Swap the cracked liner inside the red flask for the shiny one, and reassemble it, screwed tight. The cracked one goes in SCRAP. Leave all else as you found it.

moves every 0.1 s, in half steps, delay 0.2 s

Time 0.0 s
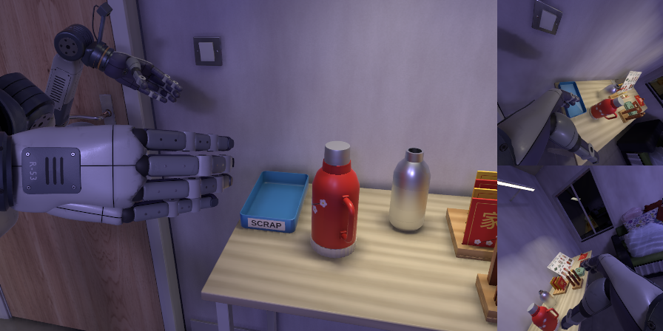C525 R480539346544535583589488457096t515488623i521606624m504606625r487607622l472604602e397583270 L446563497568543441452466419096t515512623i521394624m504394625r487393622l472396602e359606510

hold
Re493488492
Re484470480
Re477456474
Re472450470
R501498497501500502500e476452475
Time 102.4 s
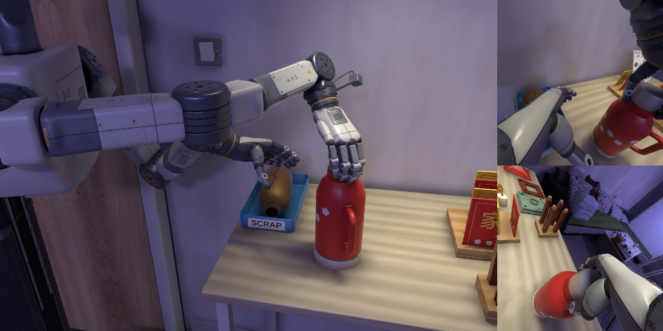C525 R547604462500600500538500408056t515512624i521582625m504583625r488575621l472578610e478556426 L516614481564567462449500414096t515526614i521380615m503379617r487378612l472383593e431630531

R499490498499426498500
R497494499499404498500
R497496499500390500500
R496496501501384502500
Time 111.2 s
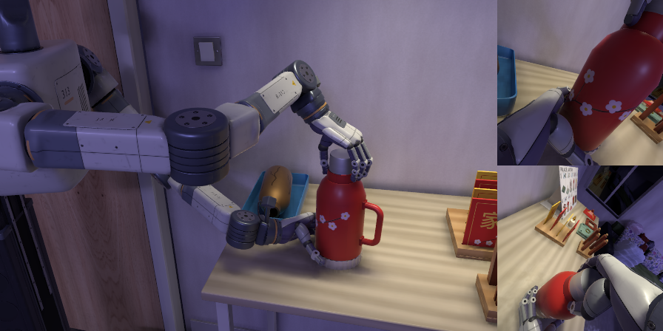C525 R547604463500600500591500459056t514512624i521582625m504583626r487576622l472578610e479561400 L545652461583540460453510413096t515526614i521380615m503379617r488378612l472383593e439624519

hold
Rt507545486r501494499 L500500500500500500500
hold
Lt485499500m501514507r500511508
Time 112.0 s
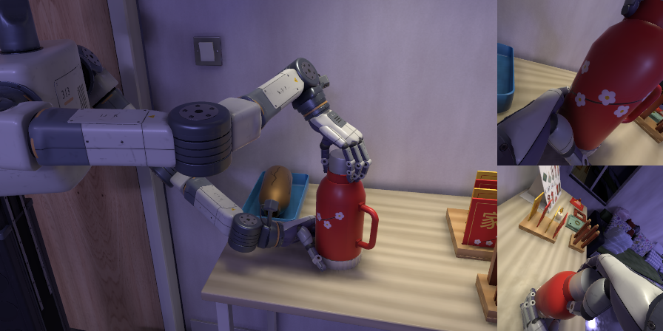C525 R547604462500600499585500447056t515512624i521582625m504583626r487575622l472578610e479560406 L545653461583540460453511412096t503524616i521380615m504389622r487389618l472383593e441623518

Lt505452506m500520503r502517502
Rr501495499 L502502499t504457505m500524501r502520502
Lt503461504m500526501r501524502
Lr501523503
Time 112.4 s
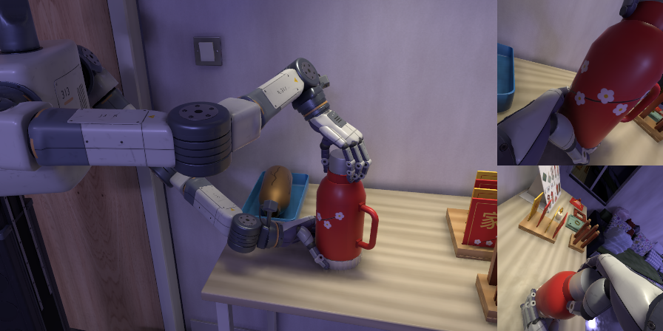C525 R547604462500600499585500447056t516512624i521582625m504583626r488575621l472578610e479560406 L545653461582540460453511413096t499508621i521380615m504388624r486391619l471383593e441623518

Rt505546485i498473494r500494499
Lt502460504m499525502
Lr502522503
Rt504546485r501496499
hold
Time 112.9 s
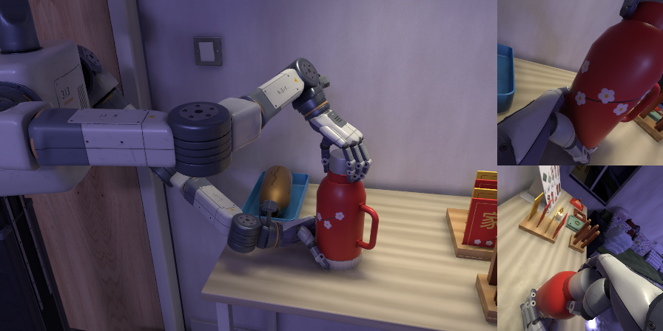C525 R547604462500600499585500447056t516512624i520582625m504583626r487575621l472578610e479560406 L545653461582540460452511413096t500508621i521380615m505389623r486392619l471383593e441623518

R499510498502508499500
R499508498502516499500r501494499
R499508498500524500500
R500508500500526500500
R500508500500528500500
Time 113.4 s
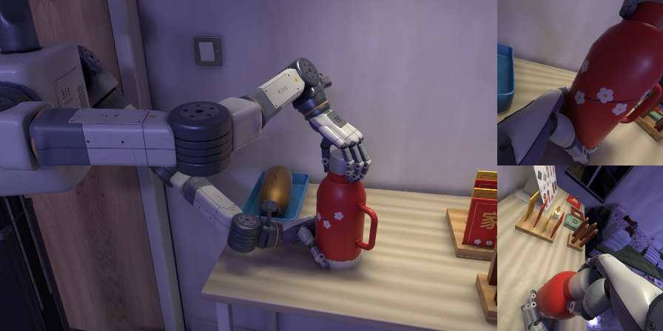C525 R547604462501600500582500443056t515512624i520582625m504583626r487575621l472578610e479560407 L545653461582540460452511413096t500509621i521380615m505389624r486392619l471383593e441623518

R499508498501528502500
R499508498501530502500
R500510500500530500500
R499510498500530500500t511545486m500484497
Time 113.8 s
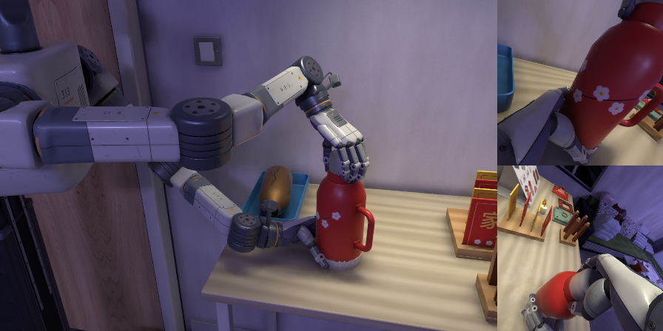C525 R547604462500600500570500429056t511512624i521582625m504584626r487576622l472578610e479561413 L545653461582540459452511413096t499508621i521380615m506389624r486392619l471383593e441623519

R497508499501532502500
R497510499501532502500t514544487i498474495r501493499
R499510498500530500500e496494534
R499510498500524500500t516543488i498476495m499484497e497490527 Le501498491
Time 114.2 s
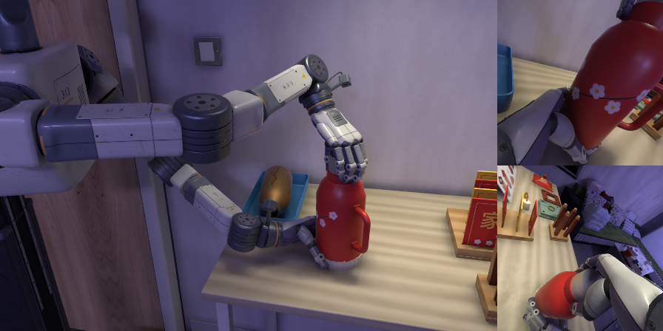C525 R547604462500600500558500418055t509512624i521581625m505584626r487577622l472578610e479560419 L545653460582540459451511414096t498508621i521380615m507389624r486392619l472383593e441623519

R499510498501520502500t518542488m498485497e494492519
R499510498503516501500t519542488e501498519
R500510500503516501500t520541488i497478495e498498516
R499510498500516500500i497478496r500493499
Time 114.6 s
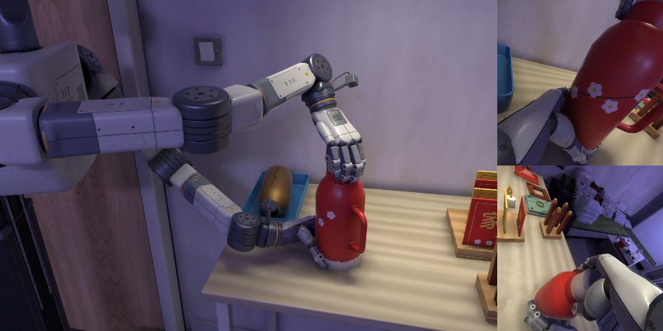C525 R547604462500600499546499411055t508512624i522580625m505584625r488578622l472578610e478558424 L545653460581540458450511414096t498509621i521380615m507389624r487392619l472383593e441623519

R498510501500514500500t519541488
R500510500500512500500t516544486i497475495m499485497r500493499
R500510500501512502500t515546485i497473494m499484497
R500510500501512502500t514547484r501493499
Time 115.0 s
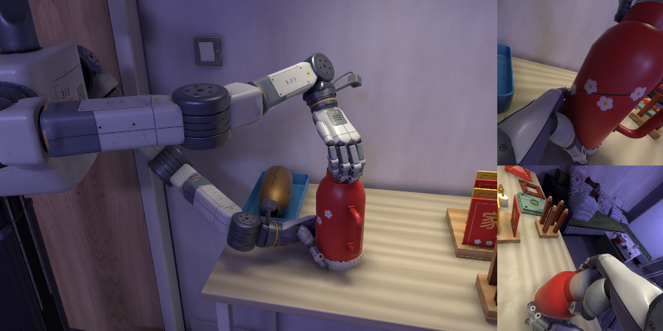C525 R547604462500600499541499409056t514512624i522581625m504584625r487576622l472578610e478558426 L545653460582540458451511414096t498509621i521380615m507390624r486393619l472383593e441623519

hold
R500510500502510499500
R500510500502512499500
hold
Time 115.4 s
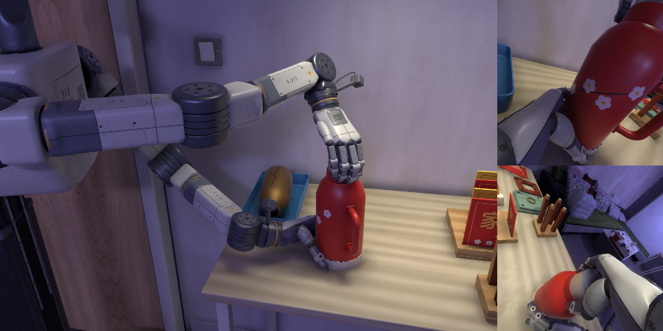C525 R547604462500600499538500408055t514512624i522581625m504584625r487576622l472578610e478558428 L545653460582540458451511414096t498509621i521380615m507390624r486393620l472383593e441623519

R500510500500508500500
hold
hold
R500510500500500500500t508525496i498486498m500492499r501496499 Lt501480504m498512501r501510502
R500506500500492500500t499500500i500499500m500499500r500499500 Lt501500500m500500501r500500501l500499500e511490494
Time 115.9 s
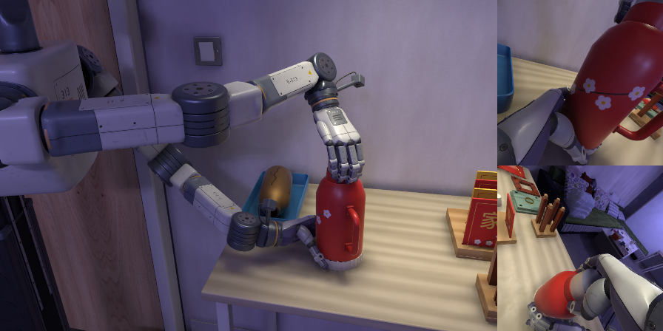C525 R547604462500600500536500407055t514512624i522581625m504584625r487576622l472578610e478558429 L545653460582540458450511414096t498509621i521380615m507390624r486393620l472383593e441623519

R500504500501488502500t500498500i500502500m500502500r500502500l500502500 L508502503t500502499i500498498m500498499r500498500l500498498
R500498500501490502500t499496500i500504500m500504500r500505500l500505500 L503498503t500503498i500495496m500496497r500496500l499496496e513490499
R501482502502492499500t500488499i500510500m500510500r500512500l500511500e503482486 L491484505t501508495i500491492m499488490r500485492l498492491e498502511
R498462501501494497500t500479499i499522499m500522500r501521499l500517496 L477466513t509520489m498486489r501483489
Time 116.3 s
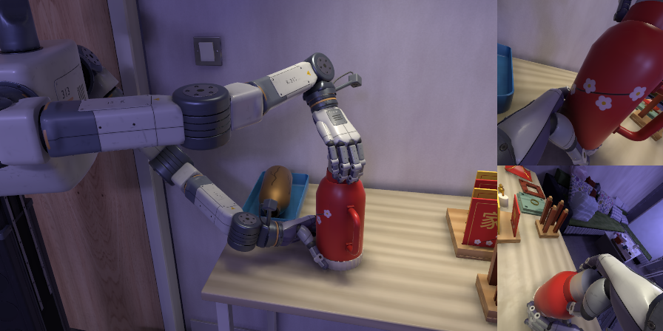C525 R547604462500600500542500409059t515510624i522583625m504585626r487577622l472578610e478558426 L545653461582540459452511413096t499512620i521379615m507389624r486392620l471383592e442622519

R493440498499492498500t501481499m500518500r501521500l500517494e502458482 L460448524t511517492i500497497m498490492l500498498
R486426497500488500500t500490499i499508499m500510499l501510496e499452470 L449434528t512510496i500503503m498496497r501495496l501503503
R480426493502486493500i499500500m500500499r500508500l500507497 L440426534t510502500i500505505
R472438489504486483500i500499500l499506497e502466431 L434424536t506500500
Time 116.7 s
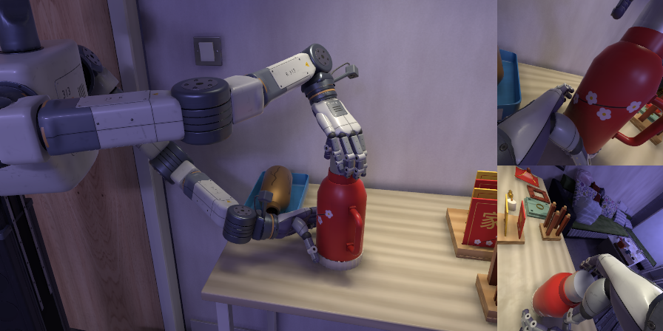C525 R547597462500600500548500412096t515491624i521604625m504605626r488597622l473594607e479553422 L541647463582540460453510413096t505529612i521371607m505376613r487376610l470376585e440623525

R470452488505486474500t500501500e495460420 L433424536t500500499
R470464488506486470500 L434428536t501500500
R466472489507486467500 L440438534
R466472489507486467500 L452446527e487496533
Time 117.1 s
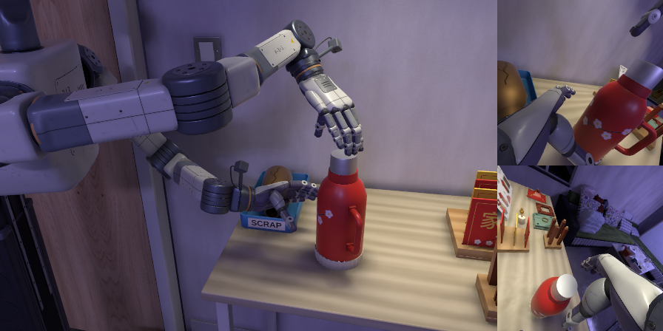C525 R543585461508600502555497417096t515489623i521604625m504605625r488605622l472602604e479544410 L530633470582540460453510413096t515531612i521376612m504375613r487375610l471380589e435626537

R463476486507486467500 L465462520
R460478485508486469500 L475472514
R461482487506486472500 L486486508
R469482491506490476500
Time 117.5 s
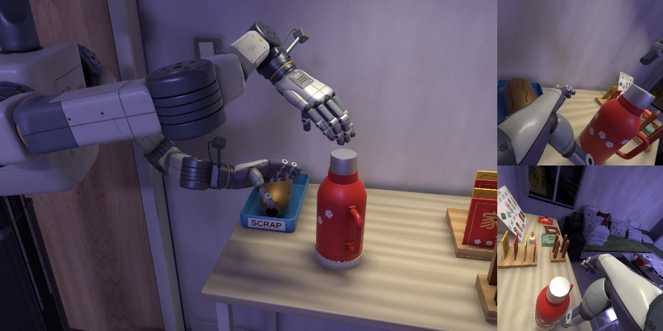C525 R536578458533594509562486423096t515489623i521604624m504605625r488605622l472603603e477541395 L518620476582540460453510413096t515531612i521376612m504375613r487375610l471380589e432626544

R483490496503494486500
hold
L500500500
hold
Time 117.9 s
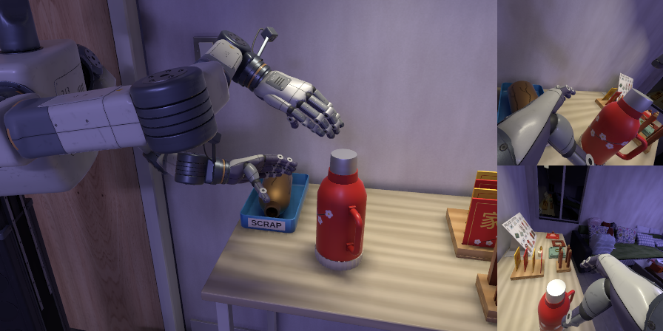C525 R530574456548586516565478427096t515489623i521604624m504605625r488605622l472603603e474542386 L516619477582540460453511413096t515531612i521376612m504375613r487375610l471380589e431626545

hold
hold
hold
R502502499 L500500500
hold
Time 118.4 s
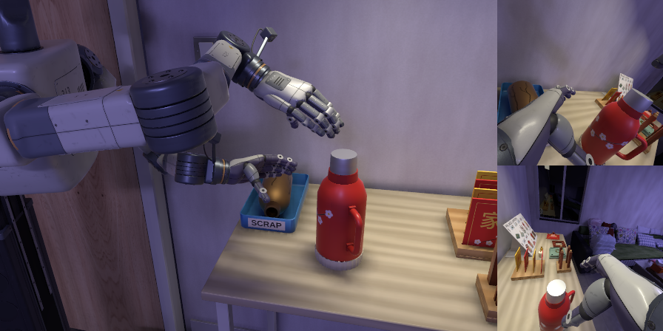C525 R530574456547587516565478427096t515489623i521604624m504605625r488605622l472603603e474542386 L516619477582540460453510413096t515531612i521376612m504375613r487375610l471380589e431626545

hold
hold
hold
hold
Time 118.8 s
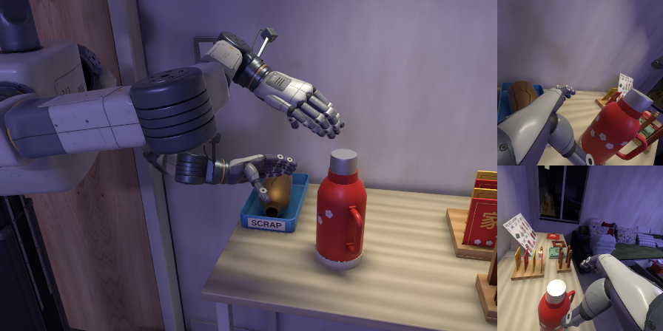C525 R531575456547587516565478427096t515489623i521604624m504605625r488605622l472603603e474542386 L516619477582540460453510413096t515531612i521376612m504375613r487375610l471380589e431626545

hold
hold
hold
hold
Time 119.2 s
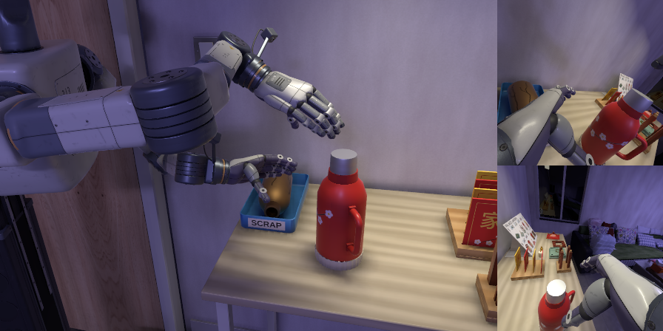C525 R531575456547587516565478427096t515489623i521604624m504605625r488605622l472603603e474542386 L516619477582540460453510413096t515531612i521376612m504375613r487375610l471380589e431626545

hold
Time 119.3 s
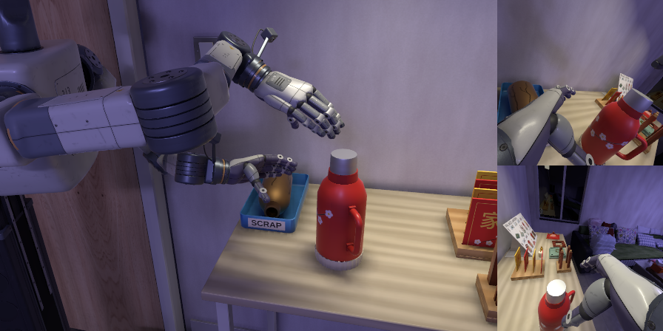C525 R531575456547587516565478427096t515489623i521604624m504605625r488605622l472603603e474542386 L516619477582540460453510413096t515531612i521376612m504375613r487375610l471380589e431626545

hold
hold
hold
hold
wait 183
done
